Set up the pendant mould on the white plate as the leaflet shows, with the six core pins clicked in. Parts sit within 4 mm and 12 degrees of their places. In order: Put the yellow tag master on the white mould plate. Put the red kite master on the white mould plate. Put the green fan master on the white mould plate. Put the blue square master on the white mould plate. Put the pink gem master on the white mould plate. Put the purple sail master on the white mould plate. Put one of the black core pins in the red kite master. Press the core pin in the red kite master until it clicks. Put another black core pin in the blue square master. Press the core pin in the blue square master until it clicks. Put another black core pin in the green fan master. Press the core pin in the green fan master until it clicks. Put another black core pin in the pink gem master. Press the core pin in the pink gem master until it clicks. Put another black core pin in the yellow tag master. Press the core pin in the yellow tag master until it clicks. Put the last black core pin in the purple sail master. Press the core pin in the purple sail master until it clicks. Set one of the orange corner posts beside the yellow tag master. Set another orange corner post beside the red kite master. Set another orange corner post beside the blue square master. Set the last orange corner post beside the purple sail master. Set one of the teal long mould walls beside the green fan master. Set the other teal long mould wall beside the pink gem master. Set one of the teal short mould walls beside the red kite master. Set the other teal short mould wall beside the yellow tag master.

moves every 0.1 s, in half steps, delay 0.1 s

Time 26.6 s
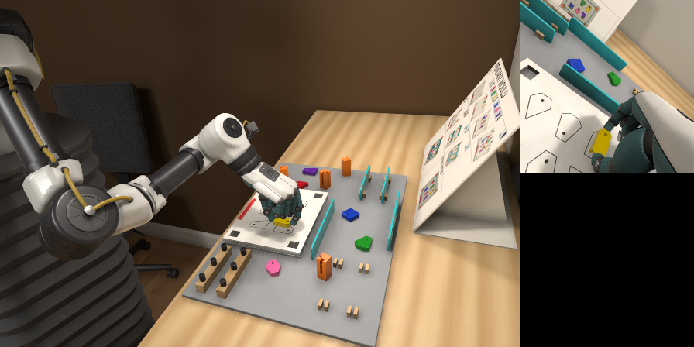C529 R493627423500600500593500463020t515524624i515572625m506545563r490542556l478542551e416582371

hold
hold
R498506501
R498512501
R498510501
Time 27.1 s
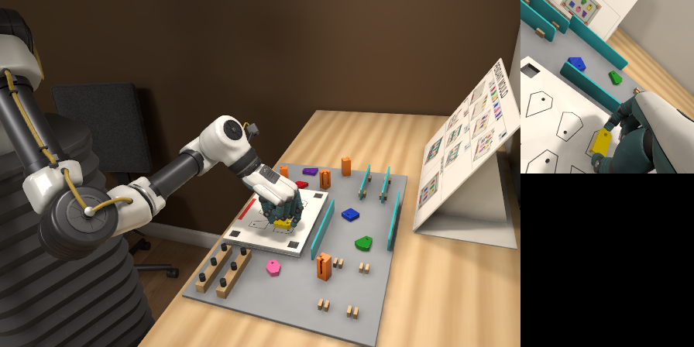C529 R493628423500600500593500463020t515524624i515572625m506545563r490542556l478542551e415583371

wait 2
Rt500509498i501490498r500501500
Rt500503500i500497500
Rt500499500i500501500r500499500
Rt500497500i500503500r500499500
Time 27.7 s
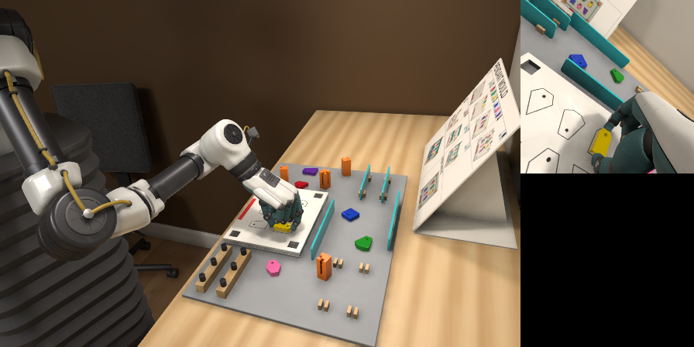C529 R493630422500600500593500463020t515523624i515572625m506545563r490543556l478542551e414584372

Rt500495500i500505500
Rt500493500i500506500m500499505r500499504l500498503
Rt500495500i500503500m500498507l500499503
Rm500498508r500499507l501498505
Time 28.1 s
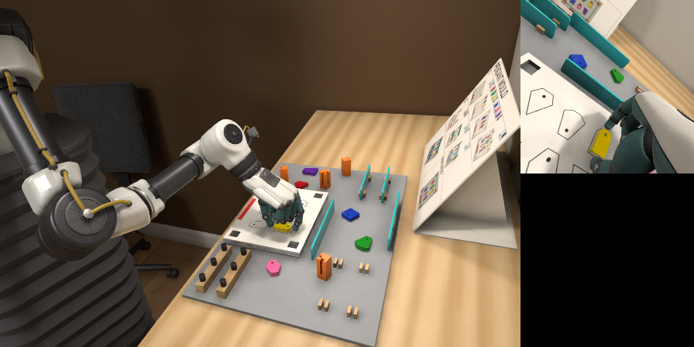C529 R493629422500600500593500463028t515518624i515577625m506544564r490541557l478542551e414584372

Rm500500506l500499502
Rm500501504r500500504l500500502
Rl501499503
Rm500500502r500500502
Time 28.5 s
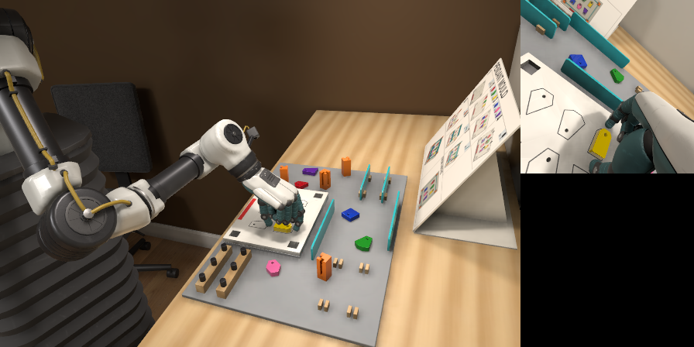C529 R493629422500600500593500463030t515516624i515578625m506543573r490540564l478540556e414584372

Rm500500501l501499503
hold
R501482502l500500501
R501454502
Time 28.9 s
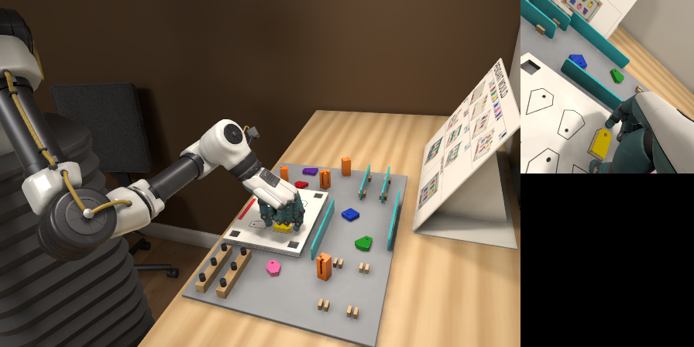C529 R493629422500600500593500463030t515516624i515578625m506543574r490540566l479539559e414584372

R505438521500508500500
R514444554500520500500
R523462587500530500500
R527482611498536501500
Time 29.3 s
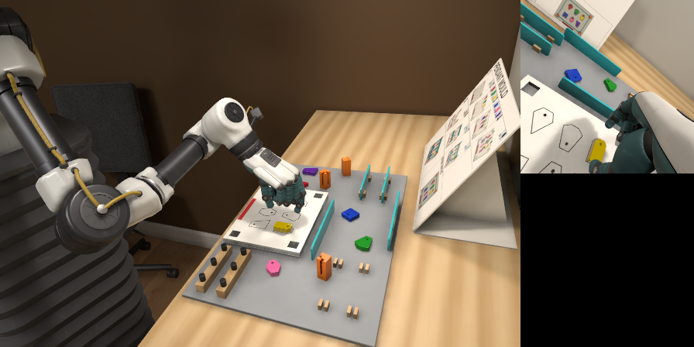C529 R495619428500600501589500455030t515516624i515578625m506543574r490540566l479539559e418585377

R529496623498540501500
R530504627498542501500
R530502621500542500500
R527500611500540500500
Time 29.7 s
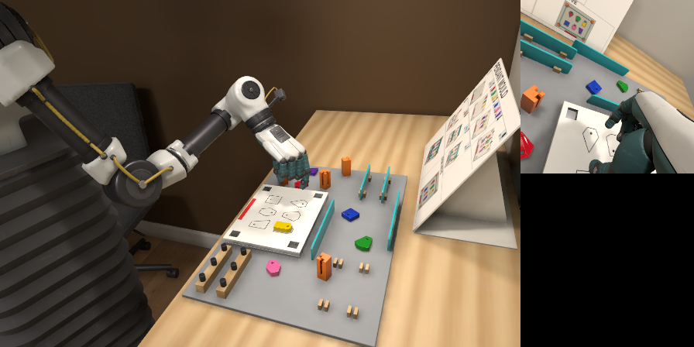C529 R501619452499600500574500433030t515516624i515578625m506543574r490540566l479539559e419594419

R522498598500534500500
R517498576499528498500
R511498551499520498500
R504498524
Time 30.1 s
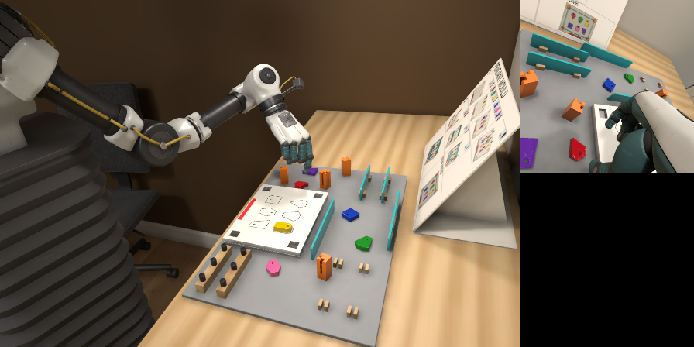C529 R506619470499600500557500418030t515516624i515578625m506543574r490540566l479539559e425584445

hold
hold
hold
hold
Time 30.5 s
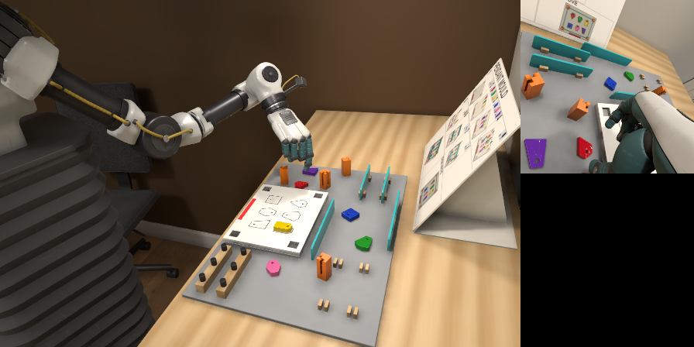C529 R506619472500600500555500416030t515516624i515578625m506543574r490540566l479539559e426581449

hold
R496496499
R495496497
hold
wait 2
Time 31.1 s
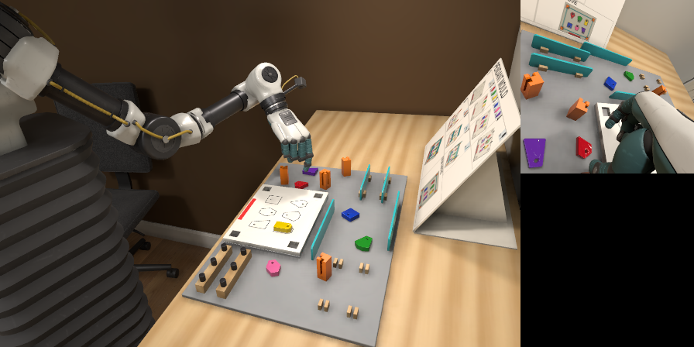C529 R506619472499600500555500417030t515516624i515578625m506543574r490540566l479539559e426582448

R492508513
R486522528500502500500
R482536535
R485540530502502499500
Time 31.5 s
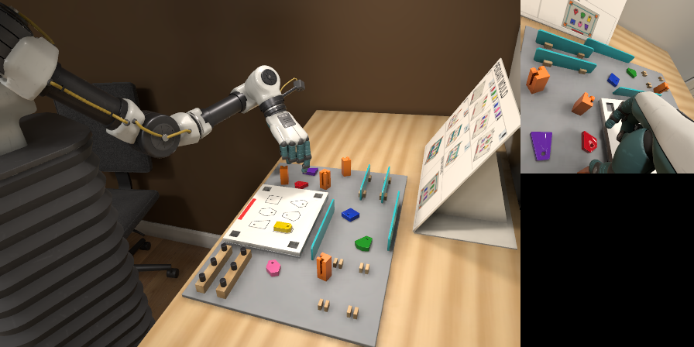C529 R505623475499600500554500416030t515516624i515578625m506543574r490540566l479539559e425581450

R489540518
R494534508
R496526501
R499514498
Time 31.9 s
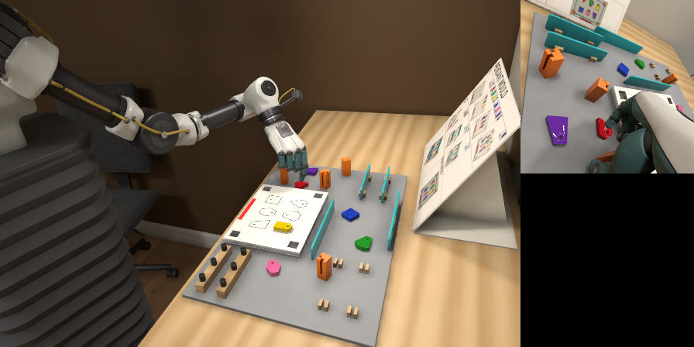C529 R503631478499600500554501416030t515516624i515578625m506543574r490540566l479539559e424580453

R503504497
R507502496
R511502494500500500500i501501500
R512502492
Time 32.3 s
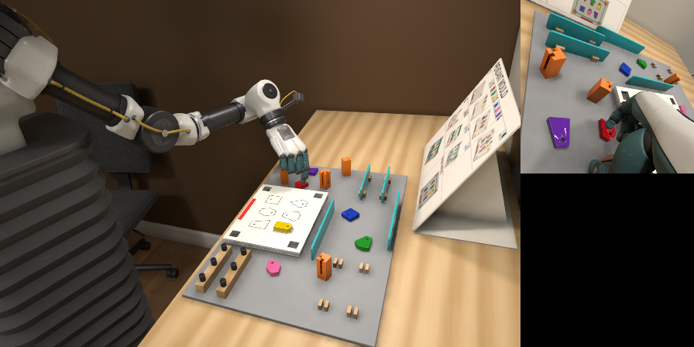C529 R505632478500600500554500416030t515516624i514577625m506543574r490540566l479539559e424580453

R512502492
R511500494i500503501
R507496496
R501484497
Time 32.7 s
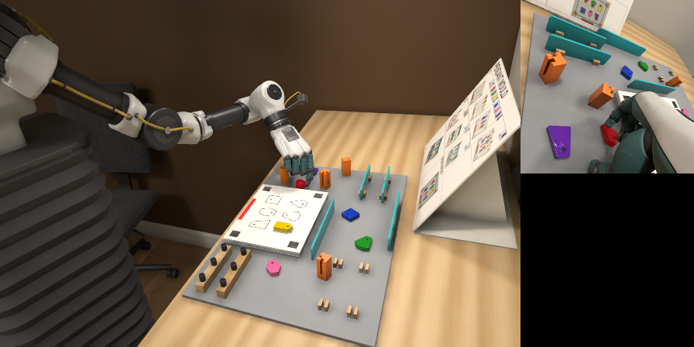C529 R507632477500600500554500416031t515516624i515579626m506543574r490540566l479539559e426578453

R497460499
R497438499i500499499
R502428487
R506438475i500499500
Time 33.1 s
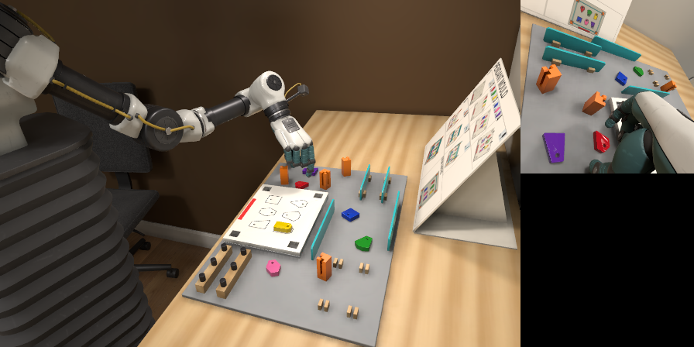C529 R508624476500600500554500416031t515516624i515579625m506543574r490540566l479539559e427579452

R510464467
R511488469
R506500479
hold
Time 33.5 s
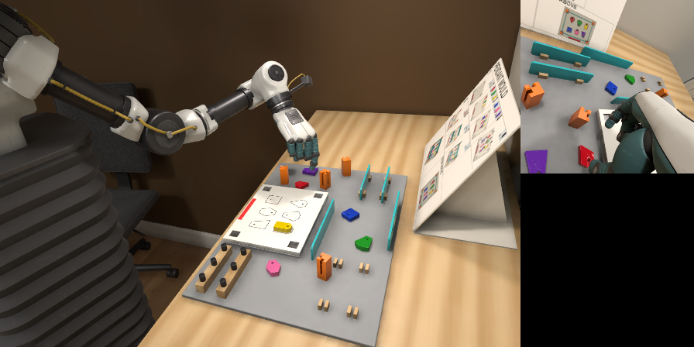C529 R510619470500600500554500416030t515516624i515578626m506543574r490540566l479539559e429579449

hold
hold
hold
R484510516
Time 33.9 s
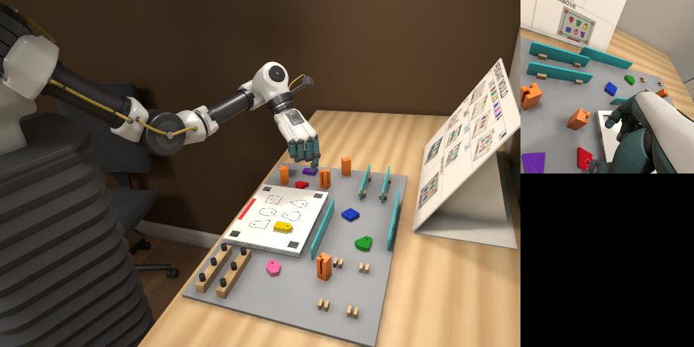C529 R510619470500600500554500416030t515516624i515578626m506543574r490540566l479539559e429580448

R472524530
R463534542500498500500
R465536539
R475540525
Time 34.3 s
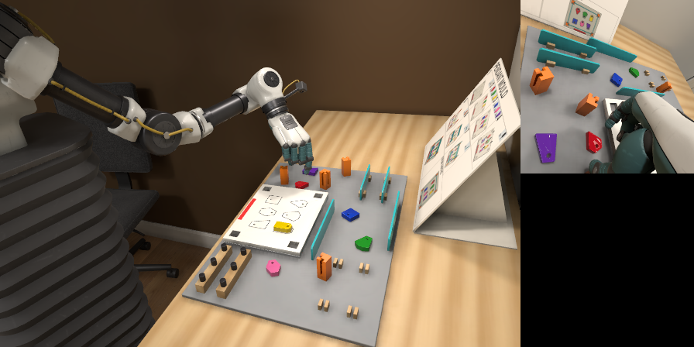C529 R506624476500600500554500416030t515516624i515578626m506543574r490540566l479539559e426580451

R488540508
R497530499
R499518498
R504504501
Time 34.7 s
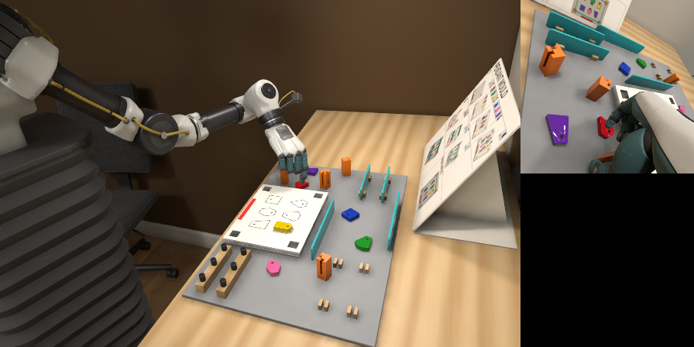C529 R504632478500600500554500416030t515516624i515578626m506543574r490540566l479539559e424581452

R506504500
R510502499
R511502496
R508498497
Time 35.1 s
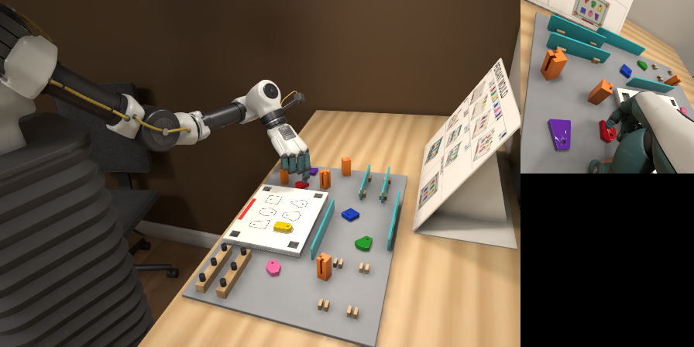C529 R506632478500600500554500416030t515516624i515577625m506543574r490540566l479539559e425579453

R502490499
R497466499i500502500
R499440496i500501500
R502426487
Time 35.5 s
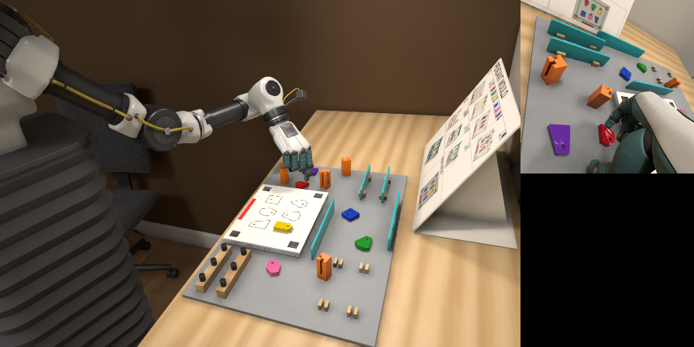C529 R507628478500600500554500416031t515516624i515579626m506543574r490540566l479539559e426579453

R507434477i500499500
R511462469
R511490469
R506502479
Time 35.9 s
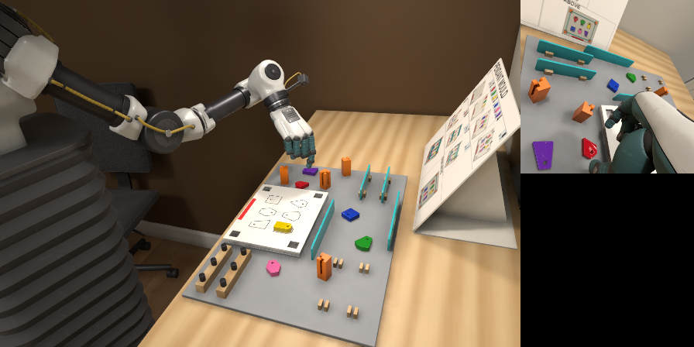C529 R508619473500600501555501416030t515516624i515578626m506543574r490540566l479539559e427579450

R501498491
hold
hold
hold
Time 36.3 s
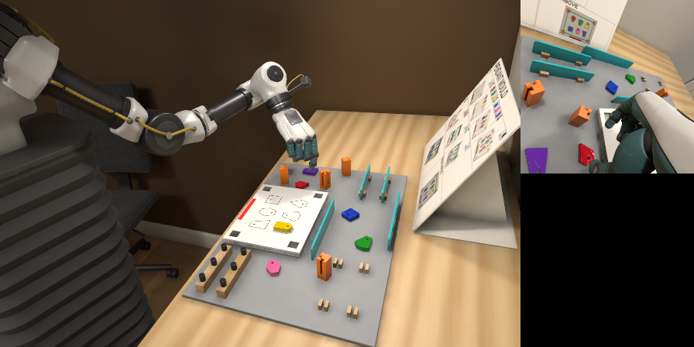C529 R509619471500600500555500416030t515516624i515578626m506543574r490540566l479539559e428580448

R485510513
R475524525
R468536536497500499500
R471538533
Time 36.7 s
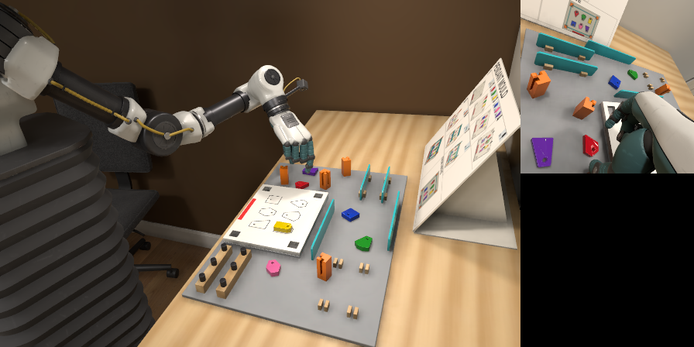C529 R507622474500600500555500416030t515516624i515578626m506543574r490540566l479539559e426580450

R480540522
R492538507
R497528499
R497516499
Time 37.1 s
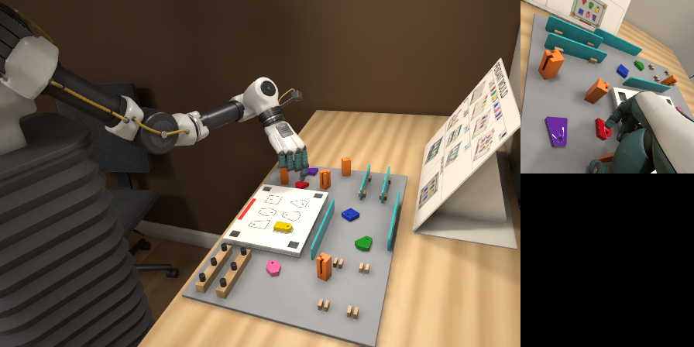C529 R504631478500600499554499416030t515516624i515578626m506543574r490540566l479539559e424580453

R502504499
R508502499
R512502498
R512502498i501501500
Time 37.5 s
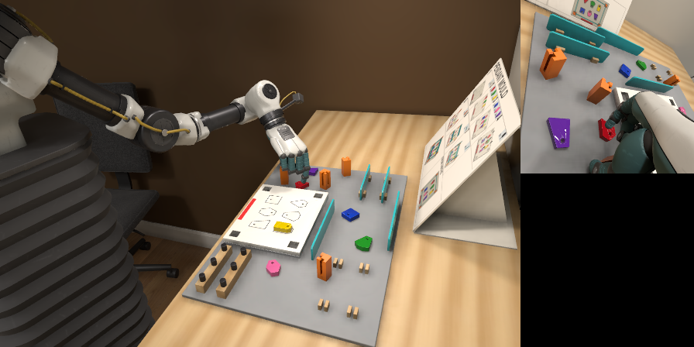C529 R505632478501600499554499416030t515516624i515577625m506543574r490540566l479539559e424580453

R508498497i501502500
R502488499
R497464499
R497438499
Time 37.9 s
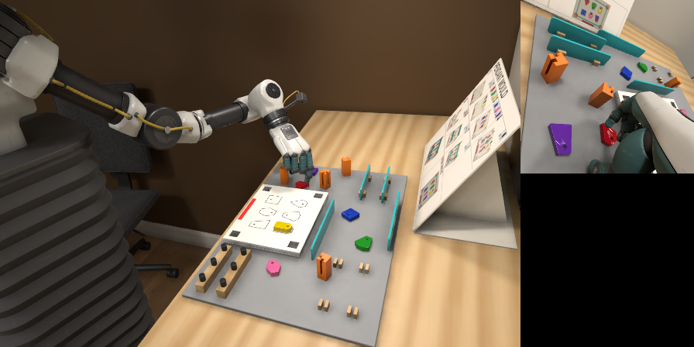C529 R507631478500600499554499416031t515516624i515579625m506543574r490540566l479539559e426578454

R502428487
R506436475i499499500
R512462466
R511488469
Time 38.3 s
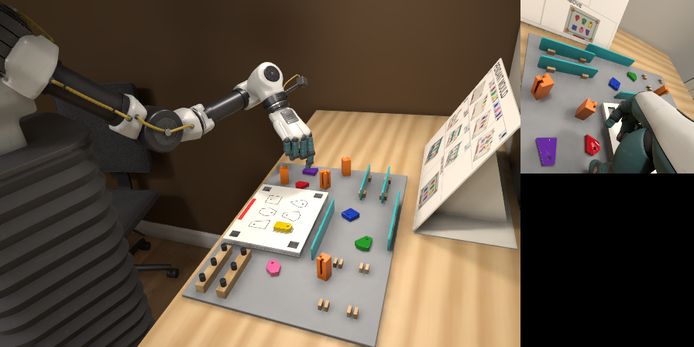C529 R508619475500600499554499416031t515516624i515579625m506543574r490540566l479539559e427579452

R506502479
hold
hold
hold
